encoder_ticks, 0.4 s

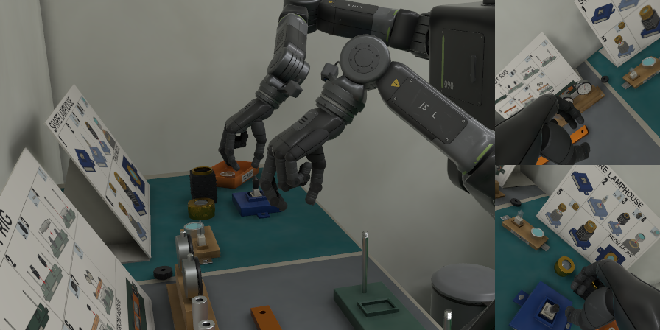R joints 108 37 -117 112 -125 62 -92, 502 -128 98, 1 0 -100, 100 1 1, 27, tips 15 26 124, 24 68 125, 7 67 125, -10 40 66, -21 39 60. L joints 50 45 -27 111 46 -96 33, 509 281 160, -1 0 -100, -100 0 1, 30, tips 15 -24 124, 24 -69 126, 6 -69 125, -10 -40 66, -21 -39 60. Torso joints 302. Base. Camera 746 1104 471, -19 -94 -29, -98 21 -4
3278,2469,711,3324,627,2751,1001,27,15,26,124,24,68,125,7,67,125,-10,40,66,-21,39,60,2613,2563,1744,3307,2566,952,2428,30,15,-24,124,24,-69,126,6,-69,125,-10,-40,66,-21,-39,60,302,0,0,2048

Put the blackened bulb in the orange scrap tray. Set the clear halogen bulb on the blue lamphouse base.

3276,2455,715,3360,616,2779,1044,26,15,27,124,23,68,125,7,67,126,-10,40,67,-21,38,60,2671,2409,1635,3185,2444,983,2458,24,15,-25,124,24,-67,126,7,-68,125,-10,-40,65,-22,-39,60,303,0,0,2048
